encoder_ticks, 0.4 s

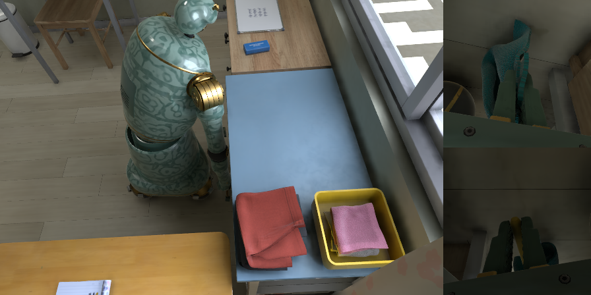R joints 26 13 -48 18 -37 25 -3, 247 -236 89, 17 37 -91, -97 23 -9, 12. L joints 39 2 -74 41 49 -33 -64, 314 -1 140, -9 -35 -93, 92 -38 6, 6. Torso joints 5. Base. Camera -56 -975 1695, 20 51 -83, 89 -45 -6
2345,2199,1501,2251,1629,2337,2010,12,2491,2068,1207,2510,2611,1677,1317,6,5,0,0,2048

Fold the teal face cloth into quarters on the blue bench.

2287,2270,1504,2365,1644,2267,2073,0,2464,2178,1230,2747,2530,1537,1518,3,5,0,0,2048
